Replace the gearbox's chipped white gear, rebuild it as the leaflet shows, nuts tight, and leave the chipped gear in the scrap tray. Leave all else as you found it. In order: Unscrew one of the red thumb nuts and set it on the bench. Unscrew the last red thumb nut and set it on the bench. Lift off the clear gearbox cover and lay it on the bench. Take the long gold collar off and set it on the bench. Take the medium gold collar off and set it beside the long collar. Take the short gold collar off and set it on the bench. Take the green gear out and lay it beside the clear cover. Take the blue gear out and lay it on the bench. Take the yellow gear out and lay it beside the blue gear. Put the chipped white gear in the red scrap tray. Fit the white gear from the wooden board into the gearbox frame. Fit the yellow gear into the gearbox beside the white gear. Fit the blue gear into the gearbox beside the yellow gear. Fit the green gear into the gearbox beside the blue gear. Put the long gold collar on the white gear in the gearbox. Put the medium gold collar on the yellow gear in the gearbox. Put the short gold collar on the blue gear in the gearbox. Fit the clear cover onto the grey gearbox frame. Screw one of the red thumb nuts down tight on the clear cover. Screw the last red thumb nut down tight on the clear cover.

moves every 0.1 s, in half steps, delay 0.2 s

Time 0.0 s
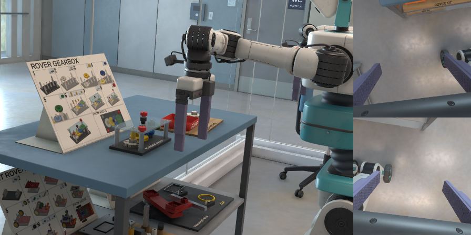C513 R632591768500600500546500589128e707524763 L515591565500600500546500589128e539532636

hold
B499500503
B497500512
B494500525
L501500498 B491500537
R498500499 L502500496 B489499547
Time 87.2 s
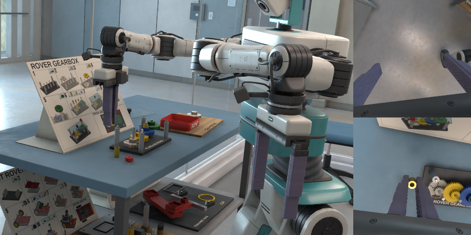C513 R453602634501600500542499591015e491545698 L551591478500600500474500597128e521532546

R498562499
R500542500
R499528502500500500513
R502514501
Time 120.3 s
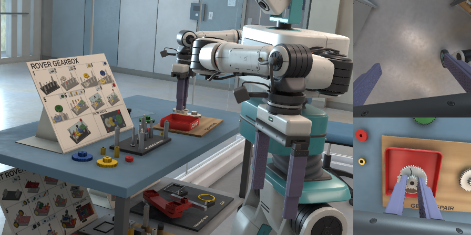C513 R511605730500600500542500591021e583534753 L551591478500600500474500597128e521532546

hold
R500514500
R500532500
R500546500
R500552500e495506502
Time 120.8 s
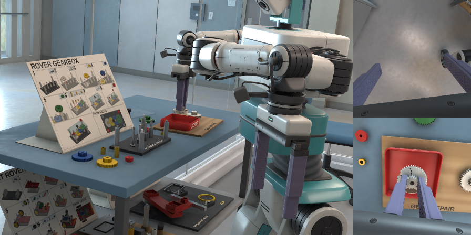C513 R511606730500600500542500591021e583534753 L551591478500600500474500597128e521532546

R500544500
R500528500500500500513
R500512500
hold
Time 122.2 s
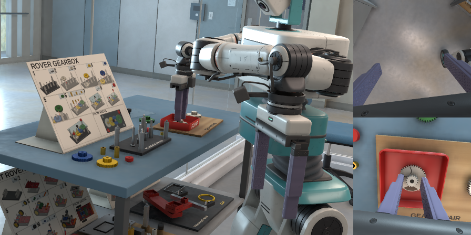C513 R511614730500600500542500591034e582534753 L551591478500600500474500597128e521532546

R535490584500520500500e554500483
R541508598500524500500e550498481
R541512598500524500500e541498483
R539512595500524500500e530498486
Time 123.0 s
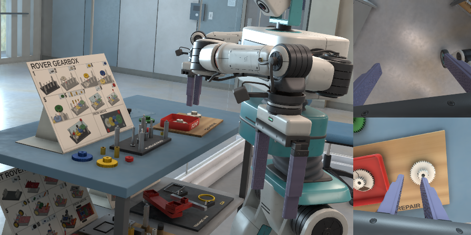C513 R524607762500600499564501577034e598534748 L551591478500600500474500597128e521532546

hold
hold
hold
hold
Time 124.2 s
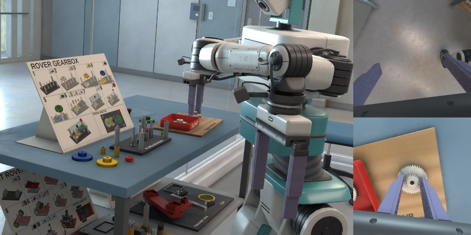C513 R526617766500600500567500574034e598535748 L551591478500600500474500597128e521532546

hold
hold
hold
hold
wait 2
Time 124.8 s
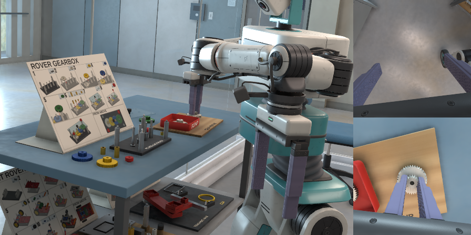C513 R526617766500600500567500574021e598535748 L551591478500600500474500597128e521532546

hold
R501480498
R498456495e504496497
R491430482e501492498
R483414464500498500500e495490502
R472424441500494500500
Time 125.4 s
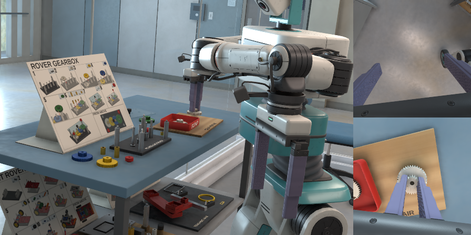C513 R526612765500600500567500574021e599534748 L551591478500600500474500597128e521532546

R461446419498492499500
R456470407498494499500
R452488401498494499500
R452498398498492499500e436508523
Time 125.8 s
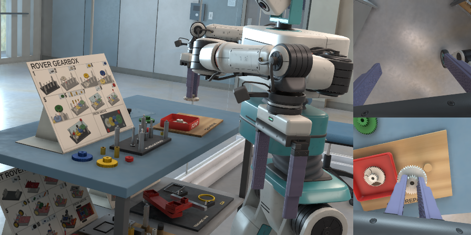C513 R520596753500600501565500576021e596532749 L551591478500600500474500597128e521532546

R452500398499492502500
R452500401499492502500
R453500399498492499500
R452500398498492499500
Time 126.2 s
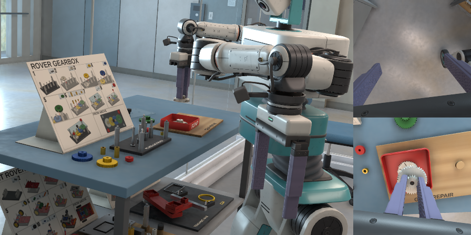C513 R510594730500600501561499580021e581532753 L551591478500600500474500597128e521532546

R451500400497492501500
R453500399499492502500
R453500399499492502500
R452500398497492501500
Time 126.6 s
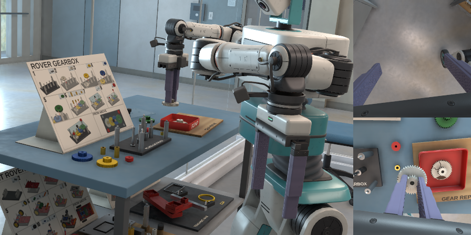C513 R500594708500600501556499583021e557534755 L551591478500600500474500597128e521532546

R451500400497492501500
R451500400500492500500e386520443
R452500398500492500500e393512433
R452500398499492502500
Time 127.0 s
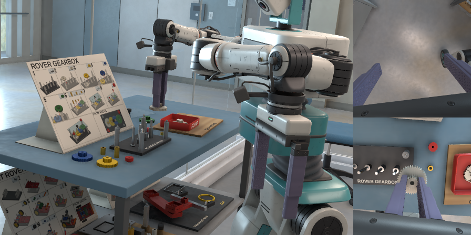C513 R489594685500600500550500586021e530540747 L551591478500600500474500597128e521532546

R453500399499492502500
R455502404499492502500
R458506415499492502500
R473516443
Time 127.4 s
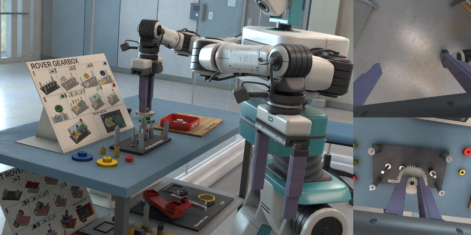C513 R479594663501600501545499589021e508543730 L551591478500600500474500597128e521532546

R488526476
R497520494497498501500
hold
hold
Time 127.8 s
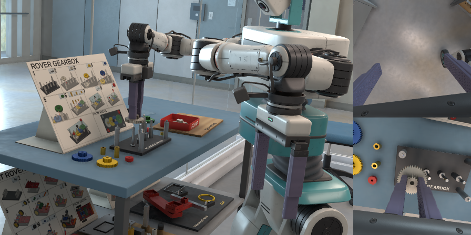C513 R473598650500600501542499591021e499545718 L551591478500600500474500597128e521532546

hold
R499508502
R499516502
R500518500
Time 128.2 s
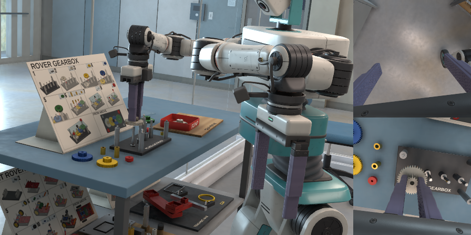C513 R473599649500600500541500591021e499545718 L551591478500600500474500597128e521532546

R500516500
R500510500
hold
hold
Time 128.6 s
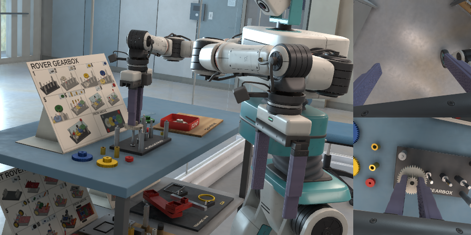C513 R473603650500600500541500591021e500547719 L551591478500600500474500597128e521532546

R500516500
R500536500
R500550500
R500554500
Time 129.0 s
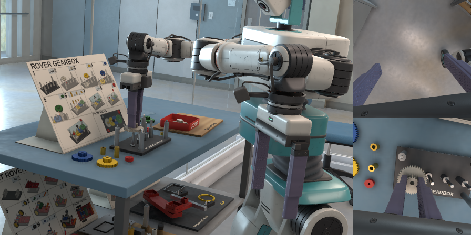C513 R473605650500600500541500591021e500547719 L551591478500600500474500597128e521532546

R500546500
R500532500499500502513
R500516500
hold
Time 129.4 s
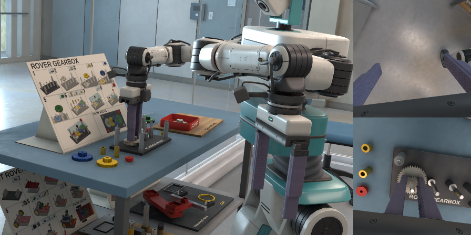C513 R473616650500600500541500591021e501552719 L551591478500600500474500597128e521532546

hold
hold
hold
hold
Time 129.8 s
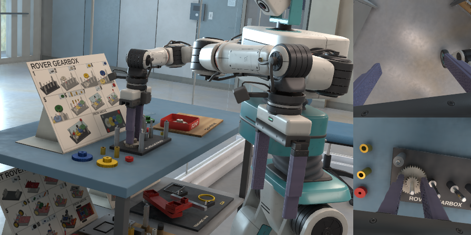C513 R473617650500600500541500591034e501552719 L551591478500600500474500597128e521532546

hold
R498474499
R498446499
R500414500
R500396496
R491414475
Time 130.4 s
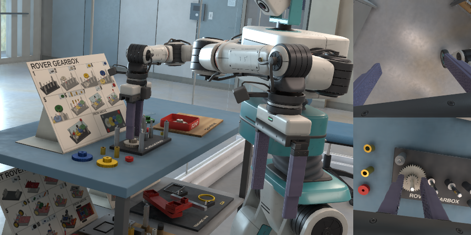C513 R472611650500600500541501591034e501550719 L551591478500600500474500597128e521532546

R481448450
R472482424
R466504410501498498500
R464512405
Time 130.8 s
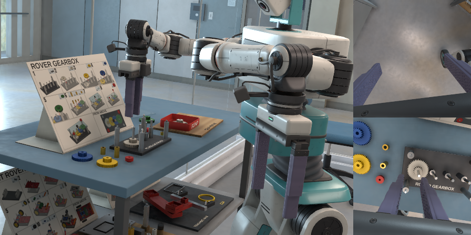C513 R470593644500600500541501591034e496544713 L551591478500600500474500597128e521532546

R464516405
R464530409
R466546417498498504500
R476566438
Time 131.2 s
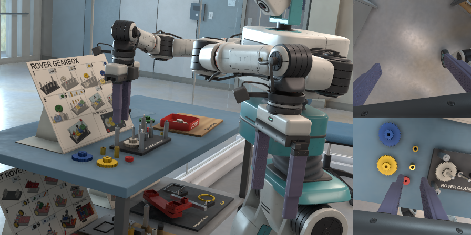C513 R463595624501600501541499591034e489543692 L551591478500600500474500597128e521532546

R485576460
R490562481
R497542494
R498520499
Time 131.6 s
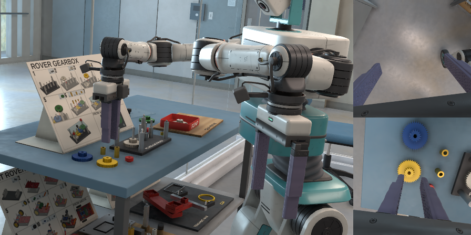C513 R458608609501600500540499592034e488548677 L551591478500600500474500597128e521532546

R500508500
hold
hold
R500516500
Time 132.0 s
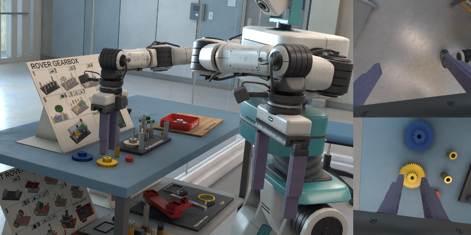C513 R457613609500600500540500592034e489551677 L551591478500600500474500597128e521532546

R500532500
R499536502
R500530500
R500516500
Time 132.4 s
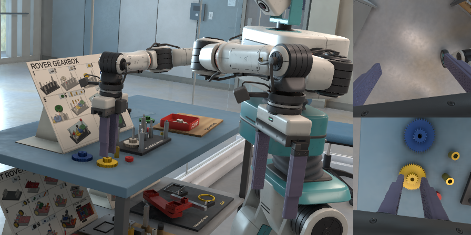C513 R457617609500600500540500592034e489552677 L551591478500600500474500597128e521532546

hold
hold
R500500500500500500466
hold
hold
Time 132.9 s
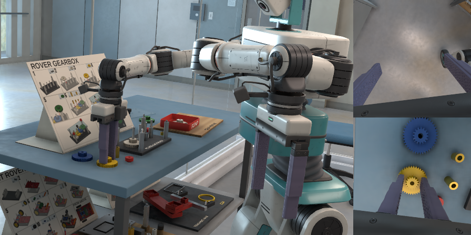C513 R457621609500600500540500592034e489554677 L551591478500600500474500597128e521532546

hold
hold
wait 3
R500482500
R502462501
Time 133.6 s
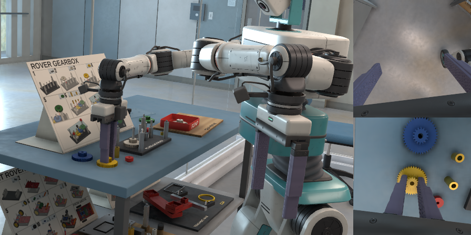C513 R457621609500600500540500592021e489554677 L551591478500600500474500597128e521532546

R504436509
R508416520
R515412540
R522424557
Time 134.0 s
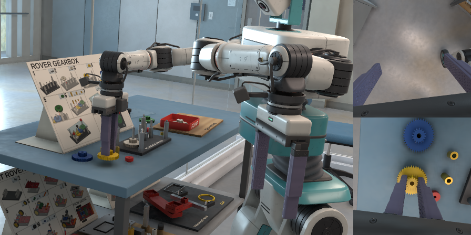C513 R458613609499600500540501592021e488550678 L551591478500600500474500597128e521532546

R529446574
R533466587
R537484594502502496500
R538494596
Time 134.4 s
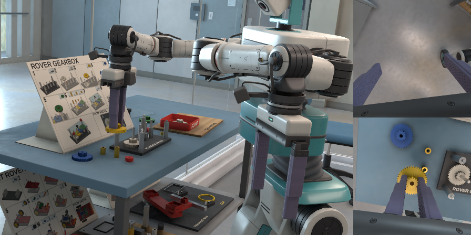C513 R462597621499600499540501592021e489544691 L551591478500600500474500597128e521532546

R540500597
R539504595
R537506589501502498500
R533510580
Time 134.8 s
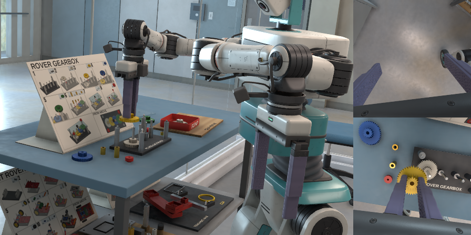C513 R470594642499600500540501591021e495544711 L551591478500600500474500597128e521532546

R521520551
R509524523
R502518505
hold
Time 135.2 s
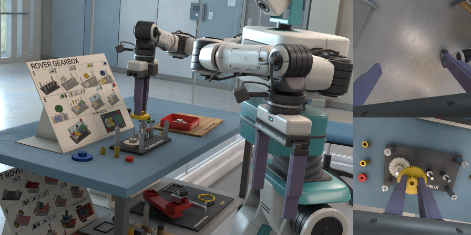C513 R477596659500600499541501591021e505544727 L551591478500600500474500597128e521532546

hold
hold
R500510500
R499518502
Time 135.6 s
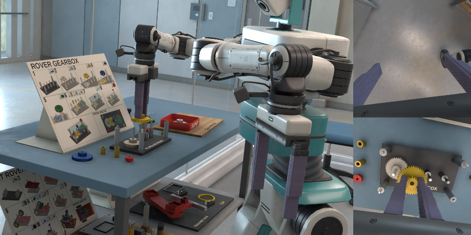C513 R477599659500600500541500591021e506545727 L551591478500600500474500597128e521532546

R499520502
R500516500
R500510500
hold
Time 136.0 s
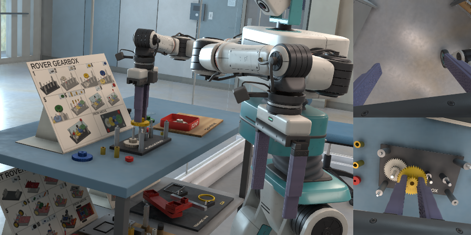C513 R477602659500600500541500591021e506546727 L551591478500600500474500597128e521532546

R500500500
hold
R500502500
R500512500
R500526500
R500540500e504508502
